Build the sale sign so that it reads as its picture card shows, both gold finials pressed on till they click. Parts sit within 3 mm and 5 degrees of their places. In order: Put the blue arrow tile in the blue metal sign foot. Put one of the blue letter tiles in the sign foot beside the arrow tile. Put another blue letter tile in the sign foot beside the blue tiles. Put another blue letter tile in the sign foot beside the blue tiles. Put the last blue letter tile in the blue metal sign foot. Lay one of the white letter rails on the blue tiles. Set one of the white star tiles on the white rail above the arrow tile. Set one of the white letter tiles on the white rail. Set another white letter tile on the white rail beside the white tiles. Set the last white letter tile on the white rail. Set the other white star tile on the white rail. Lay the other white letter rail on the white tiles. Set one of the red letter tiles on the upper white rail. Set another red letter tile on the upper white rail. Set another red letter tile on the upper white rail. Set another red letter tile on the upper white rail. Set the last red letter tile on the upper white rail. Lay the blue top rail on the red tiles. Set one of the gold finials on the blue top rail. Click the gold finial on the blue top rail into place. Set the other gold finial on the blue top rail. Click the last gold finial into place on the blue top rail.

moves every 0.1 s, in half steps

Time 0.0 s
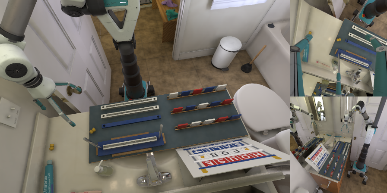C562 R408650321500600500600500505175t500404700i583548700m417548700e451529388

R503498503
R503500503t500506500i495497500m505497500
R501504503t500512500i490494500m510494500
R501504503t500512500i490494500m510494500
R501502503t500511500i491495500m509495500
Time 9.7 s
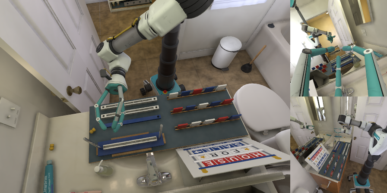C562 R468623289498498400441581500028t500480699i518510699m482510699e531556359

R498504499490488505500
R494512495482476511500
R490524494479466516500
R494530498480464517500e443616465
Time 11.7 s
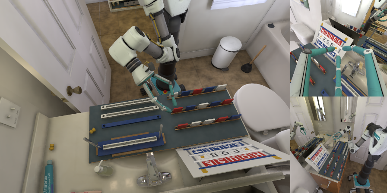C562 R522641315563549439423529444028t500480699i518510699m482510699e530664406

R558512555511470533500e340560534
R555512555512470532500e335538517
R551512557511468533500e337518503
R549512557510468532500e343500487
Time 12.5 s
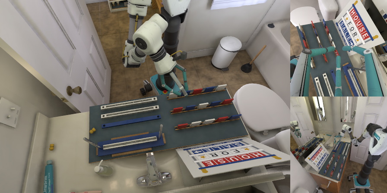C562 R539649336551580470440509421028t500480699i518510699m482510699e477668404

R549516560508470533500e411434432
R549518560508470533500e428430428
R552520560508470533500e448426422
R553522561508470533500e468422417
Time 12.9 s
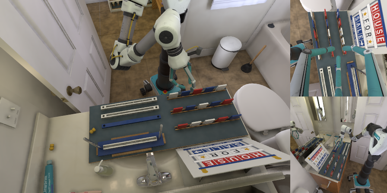C562 R547654347537591482454501411028t500480699i518510699m482510699e464655391

R556526561508470533500e489422417
R560530562508470533500e509422416
R566532561508470533500e532424417
R572536561508470533500e553426419
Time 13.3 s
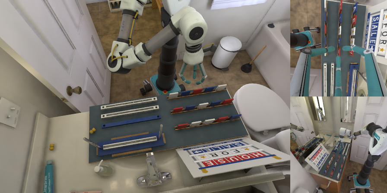C562 R556660358519598492471497404028t500480699i518510699m482510699e467642375

R576542559507470535500e575432425
R584546559507470535500e595436431
R594550559506470534500e613434439
R603554559506470534500e628430446
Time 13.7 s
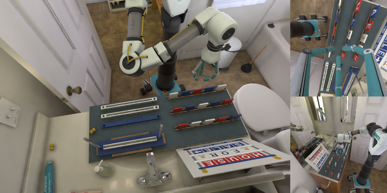C562 R570669369498600497489497401028t500480699i518510699m482510699e484630362

R608558555504470532500e644426457
R612562551502472531500e654422471
R616562546502474528500e659418486
R614562542502476525500e661418503
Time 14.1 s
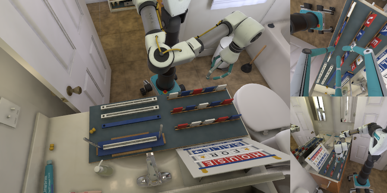C562 R589680377478598497507499400028t500480699i518510699m482510699e513616356

R596552535500480521500e639432516
R574540527500486516500e610448523
R544522516501492508500e562470516
Re526484506
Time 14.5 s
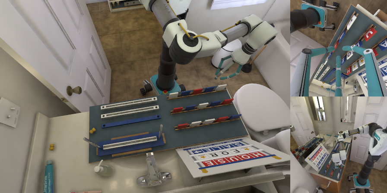C562 R601687381469595495515500401028t500480699i518510699m482510699e535606360

hold
hold
hold
R500520503
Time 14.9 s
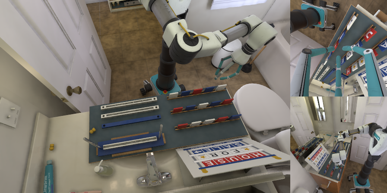C562 R600687381469595496515500401028t500480699i518510699m482510699e535605360

R500548500
R498582499
R497602497
R497596497500498497500
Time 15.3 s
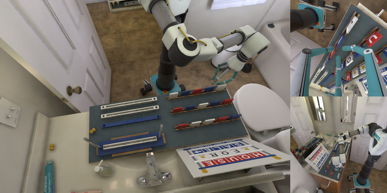C562 R600702380469595496515501401028t500480699i518510699m482510699e535612362

R497576500
R499544502
R499520502498500499500
hold
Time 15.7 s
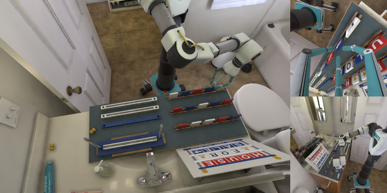C562 R600710380470595495516500401028t500480699i518510699m482510699e535617364

R500498503
hold
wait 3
R500498500
hold
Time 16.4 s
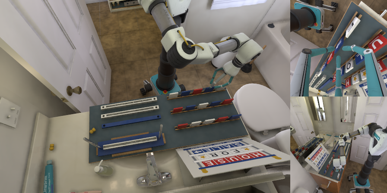C562 R600709380470595495516500401028t500480699i518510699m482510699e534617364

hold
R500498503
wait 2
R500516503
R502534504
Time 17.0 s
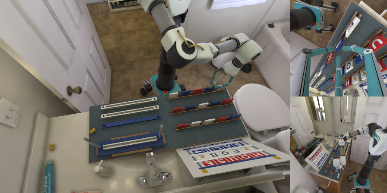C562 R600710380470595495516500401028t500480699i518510699m482510699e534618364

R502548504499502502500e510518513
R502546504
R503530503
R500514503500500500500
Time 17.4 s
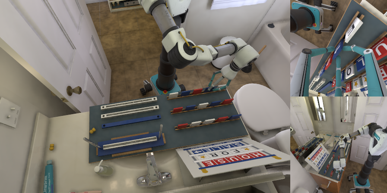C562 R600718380469595495515500401028t500480699i518510699m482510699e536621366

hold
Rt500503500i497499500m503499500
Rt500505500i496498500m504498500
Ri496498500m504498500
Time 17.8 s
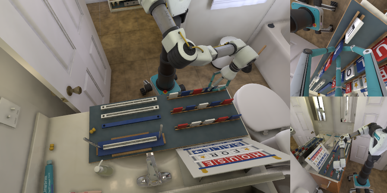C562 R599718380470595495515500401023t500482699i516509699m484509699e536621366

Rt500505500i496498500m504498500
Rt500505500i496498500m504498500
Rt500501500i499500500m501500500
Rt500512496i485491494m515491494
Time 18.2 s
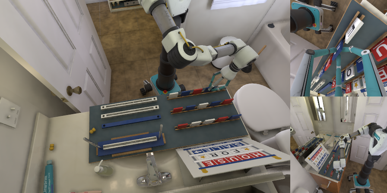C562 R599718380470595495515500401014t500487700i512507699m488507699e536621366

Rt500525489i469482484m531482484
R503494503t500534484i461477477m539477477
R503474503t500530486i472480484m528480484
R502448501t500526489i473481484m527481484
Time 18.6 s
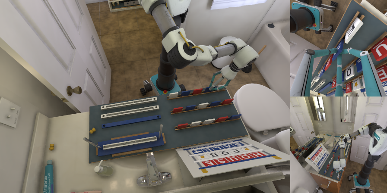C562 R600717380470595496515500401002t500491698i504505697m496505697e536621366

R496414499t500523490i475482486m525482486
R485396493t500522491i477483487m524483487
R454406477i478484488m523484488e451448458
R423434458t500521491m522484488e421454454
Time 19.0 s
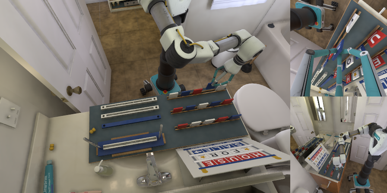C562 R597702378470595495515500401002t500490698i504505697m496505697e531613361

R398466444t500521492
R389488439i479484489
R386500440m521485489
R384502438t500520492i479485489
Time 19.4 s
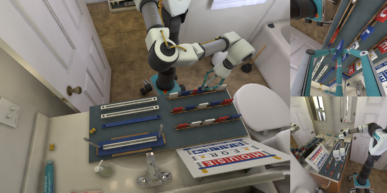C562 R578698368470595495515500401002t500490698i504505697m496505697e512609354

R384502438500500503500i480485489m520485489e387480485
R384502438t500519493i481486490m520486490
R387502438m519486490
R387502438502500501500
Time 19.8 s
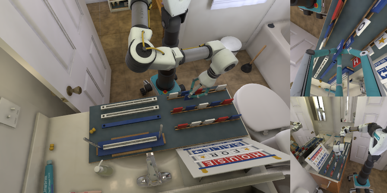C562 R557699356470595496515500401003t500490698i504505697m496505697e491606352

R387502438
R387502438t500518493i482486490e393476514
R386502440i482486491m518486491
R386502437
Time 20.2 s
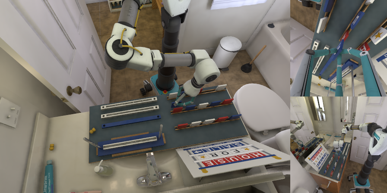C562 R537700344470595496515501401003t500490698i504505697m496505697e472602354

R384502438
R384502438
R386502437e417478532
R386502437t500517494i483487491m518487491
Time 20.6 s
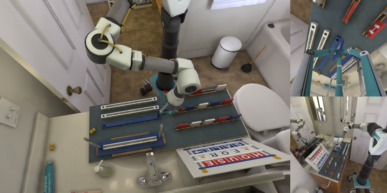C562 R516701333470595496515501401003t500490698i504505697m496505697e456599359

R387502438
R387500438m517487491
R387500438t500516494m517488491
R386500437i484488492m516488492e450486531
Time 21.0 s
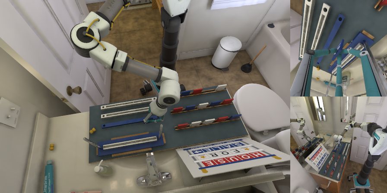C562 R496701321469595497515501401003t500490698i504505697m496505697e444597365

R386500437e459486526
R386500437t500515495i485488493m515488493e464486524
R384500438
R384500438
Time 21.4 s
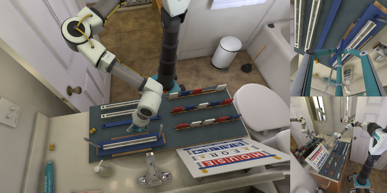C562 R475702309469595497515501401003t500489698i504505697m496505697e437594370

R386500440500500500500t500514495i487490493m514490493
R386500440t500513495i489491494m511491494
R387500438t500511496i491492495m510492495
R393502440499500502500t500511497i491492496m509492496e505502497
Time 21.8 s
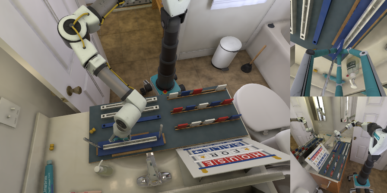C562 R455703298470595497515502401003t500489698i504505697m496505697e434594373

R416512454
R442520469
R472518487t500510497i493493496m508493496
Rt500507497i495495497m505495497
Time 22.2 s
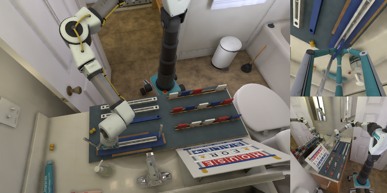C562 R442706291469595497515502401003t500489699i504505697m496505698e436595371

Rt500506498i498496498m502496498
R500496503t500505499i499497499m501497499
Rt500507498i496495498m504495498
R500496503502500501500t500512495i490492495m510492495
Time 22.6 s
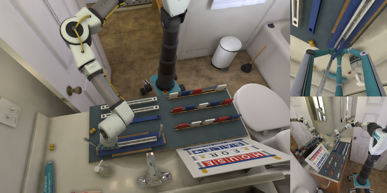C562 R442707291469595497515501401004t500488699i505505697m495505697e436595371

R500498503504500501500t500513495
R502498501507502501500t500512496i491492496m510492496
R500500500509502502500t500514495i487490494m513490494
R502500501509502502500t500515495i486489494m514489494
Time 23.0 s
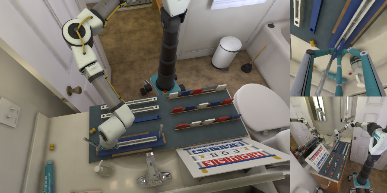C562 R442707291469595501514505401003t500489699i504505697m496505697e438596370

R502500501i487490494m513490494
Rt500514495i488491494m512491494
R500504503502500501500t500512496i491492496m509492496
R500510503t500510497i493493497m507493497
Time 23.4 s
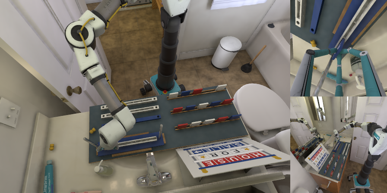C562 R442708291468595503514508401003t500489699i504505697m496505697e440597368

R502518504t500509497i494494497m506494497
R502520504t500508497i495494497m505494497
R502514504t500507498i497495498m504495498
Ri497496499m503496499
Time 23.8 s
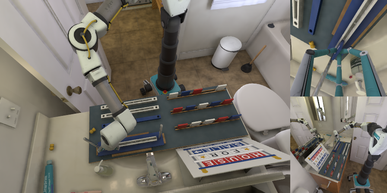C562 R442711291468595504514508401004t500489699i504505697m495505697e442599367

Rt500510497i494494497m506494497
Rt500512496i492493496m509493496
Rt500511496m508493496
Rt500508498i495495498m506495498
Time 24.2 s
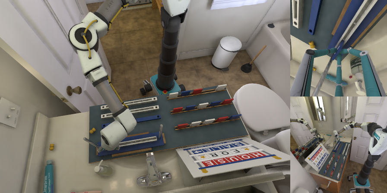C562 R442711291467594504514508401003t500489699i504505697m495505697e442599367

Rt500502499i498498499m502498499
Rt500499500i501500500m499500500
Rt500499500i501501500m499501500
Rt500499500i502501500m498501500
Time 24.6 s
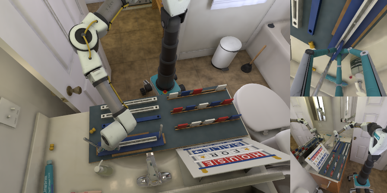C562 R442712291468595504514509401007t500487699i506506697m494506698e442599367

Rt500498500i502501500m498501500
Rt500494500i507503500m494503500
Rt500493500i509504501m492504501
Rt500496500i508503501m492503501
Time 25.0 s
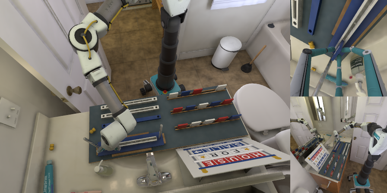C562 R442712291468595504514508401022t500480699i513509698m487509698e442599367

Ri505501501m495501501
R502492504i503500501m497500501
R503474503
R510454503
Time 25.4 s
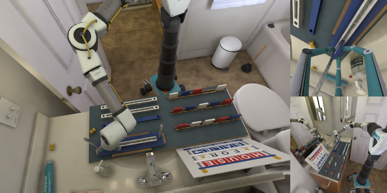C562 R442710291467594504514508401027t500480699i517510699m483510699e442599367

R531436513500500497500
R552434529
R580450548500500494500e478474513
R601472560499500492500e485482508
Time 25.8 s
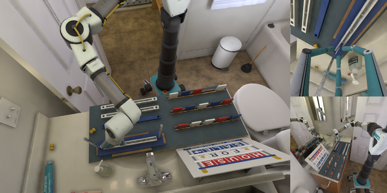C562 R452700295470595503514507401027t500480699i517510699m483510699e437594370

R614488566499500489500e490488505
R618496569501500490500
R618498572501500490500
R618498572501502490500
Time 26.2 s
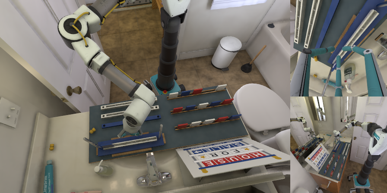C562 R473700307476597502515506401027t500480699i517510699m483510699e436592371

R618496572499502489500
R619498570499500489500
R619500567499500489500e521504484
R621504564501500490500
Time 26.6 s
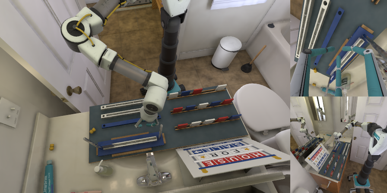C562 R494700319482598501515504401027t500480699i517510699m483510699e438594369

R621508561501500490500
R622514560501500490500
R622516557499500489500
R624516555499500489500e553520472
